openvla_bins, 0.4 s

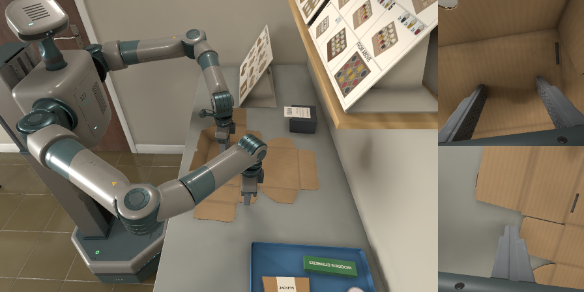R 97 194 967, 1 72 70, 7 -69 72, 0. L 29 30 1174, 6 72 69, 17 -69 71, 79. Base. Camera 845, -5 -72 -69

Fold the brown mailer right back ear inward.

129 132 130 127 128 128 0 128 128 128 128 128 128 159 128 128 128
